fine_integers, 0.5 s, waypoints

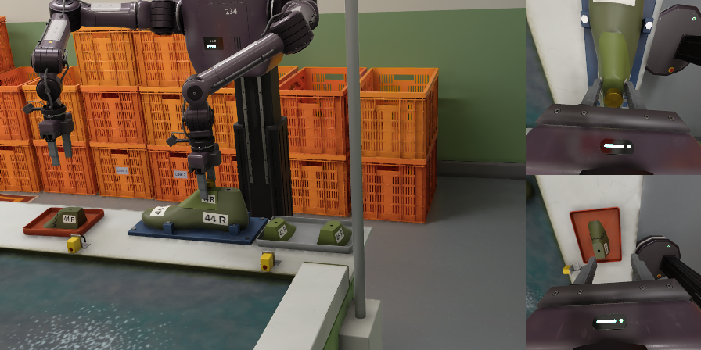R 474 -403 195, 0 -1 -100, -100 -9 0, 62. L 475 55 120, -1 0 -100, -100 -1 1, 45. Base. Camera 2093 846 825, -87 -34 -35, -33 94 -7
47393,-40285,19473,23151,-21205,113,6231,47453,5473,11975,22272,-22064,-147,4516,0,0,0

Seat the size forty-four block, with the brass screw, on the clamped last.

47381,-40288,19450,23144,-21197,129,6231,47511,5391,11781,22324,-22103,-139,6016,6,11,0
